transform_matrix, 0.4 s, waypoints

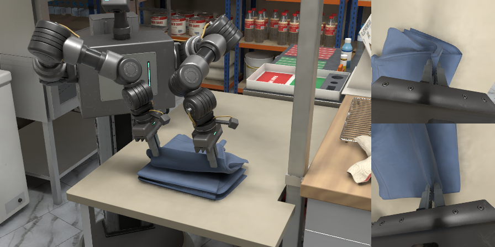R 451 20 910, -3 26 -97, 73 -65 -19, 7. L 583 169 911, -5 24 -97, 73 -65 -20, 7. Base. Camera 1856 -308 1628, -88 27 -40, 30 96 -1
right matrix: 0.682 0.731 -0.028 0.451 0.712 -0.654 0.256 0.020 0.169 -0.194 -0.966 0.910; gripper: 0.007
left matrix: 0.677 0.734 -0.048 0.583 0.721 -0.650 0.240 0.169 0.145 -0.197 -0.970 0.911; gripper: 0.007
base: 0.000 0.000 0.000

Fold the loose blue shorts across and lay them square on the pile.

right matrix: 0.685 0.727 -0.045 0.465 0.709 -0.650 0.274 0.006 0.170 -0.219 -0.961 0.897; gripper: 0.005
left matrix: 0.682 0.729 -0.063 0.598 0.716 -0.648 0.259 0.155 0.148 -0.221 -0.964 0.897; gripper: 0.005
